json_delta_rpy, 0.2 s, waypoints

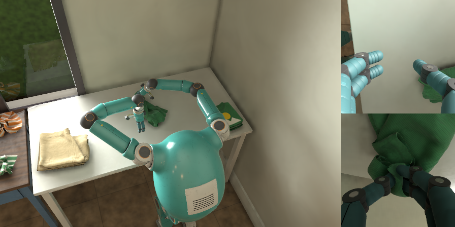R 707 50 93, 51 25 -82, -47 88 -3, 0, tips 0 -8 146, 12 5 146, -12 5 147. L 360 161 179, 0 1 -100, 100 -1 0, 42, tips 0 30 146, 12 -29 147, -12 -29 147. Base. Camera -726 443 1608, 59 -27 -76, -37 -93 4

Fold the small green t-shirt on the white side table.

{"right": {"position": {"x": 2.2, "y": 1.1, "z": -3.4}, "rotation": {"roll": -0.1, "pitch": -0.4, "yaw": 0.0}, "thumb": {"thumb_x": 0.0, "thumb_y": 28.7, "thumb_z": -17.8}, "index": {"index_x": 0.0, "index_y": -22.5, "index_z": -11.8}, "middle": {"middle_x": 0.0, "middle_y": -24.2, "middle_z": -13.5}}, "left": {"position": {"x": -1.4, "y": -1.2, "z": -0.3}, "thumb": {"thumb_x": 0.0, "thumb_y": -0.2, "thumb_z": 0.0}, "index": {"index_x": 0.0, "index_y": 0.1, "index_z": 0.0}, "middle": {"middle_x": 0.0, "middle_y": 0.1, "middle_z": 0.1}}, "base": {"forward": 0.0, "left": -0.1, "turn_left": 0.0}}
